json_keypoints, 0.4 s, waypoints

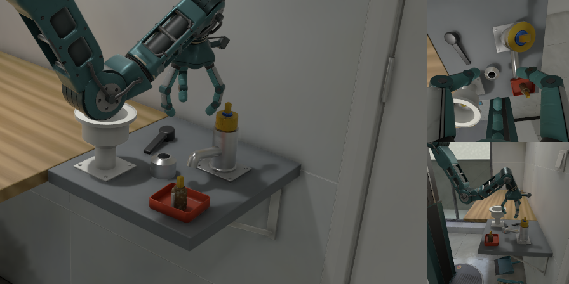R 503 47 1035, 0 0 -100, -47 -88 0, 75, tips 0 -45 152, 40 23 152, -39 23 152. Base. Camera -416 -964 1606, 64 64 -43, 73 -68 8
{"arm": {"points": [503.4, 47.3, 1155.3, 525.9, 88.5, 1035.1, 481.0, 4.9, 1035.5], "thumb": [0.0, -45.4, 151.8], "index": [40.2, 23.2, 152.2], "middle": [-39.3, 22.7, 152.2]}, "base": [0.0, 0.0, 0.000]}

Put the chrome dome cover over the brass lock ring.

{"arm": {"points": [462.7, 67.3, 1067.6, 465.5, 114.5, 947.5, 460.0, 19.7, 947.6], "thumb": [0.0, -45.6, 151.9], "index": [40.4, 22.8, 151.9], "middle": [-39.6, 22.9, 152.3]}}
